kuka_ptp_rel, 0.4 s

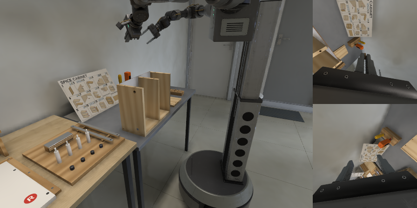R joints 97 68 -104 112 -29 -16 11, 626 -347 1222, 74 34 -57, -52 -24 -82, 70. L joints 89 53 -87 122 -40 -19 15, 579 162 1244, 58 -57 -57, 41 -40 82, 6. Torso joints 920. Base. Camera 214 1073 1279, 21 -89 -40, -98 -22 -3

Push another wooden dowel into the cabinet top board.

R: PTP_REL {A1 -0.11, A2 0.15, A3 -0.03, A4 -0.17, A5 0.19, A6 0.24, A7 -0.22}
L: PTP_REL {A1 0.07, A2 -0.27, A3 -0.02, A4 -0.02, A5 -0.14, A6 -0.16, A7 0.19}
L: GRIP(0.0)
SET_base({forward -22.3, left -1.8, turn_left 9.64})
